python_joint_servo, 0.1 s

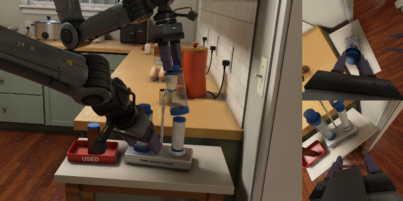R joints 8 48 -45 99 -32 -12 32, 406 -163 147, 34 58 -74, 86 -50 0, 66. L joints 11 0 -30 108 20 -105 153, 469 57 312, 21 -11 -97, -61 -79 -4, 39. Torso joints 718. Base. Camera 453 -951 497, -4 96 -28, 100 6 4
right.servo_j([0.136, 0.840, -0.788, 1.720, -0.560, -0.217, 0.553])
right.gripper.move(0.066)
left.servo_j([0.192, 0.002, -0.524, 1.892, 0.351, -1.827, 2.678])
left.gripper.move(0.039)
torso.move(0.718)
base.move(0.000, 0.000, 0.000)

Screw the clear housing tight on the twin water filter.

right.servo_j([0.136, 0.839, -0.788, 1.719, -0.559, -0.218, 0.552])
left.servo_j([0.184, 0.007, -0.503, 1.903, 0.351, -1.830, 2.657])
left.gripper.move(0.029)
base.move(0.000, -0.008, 0.000)
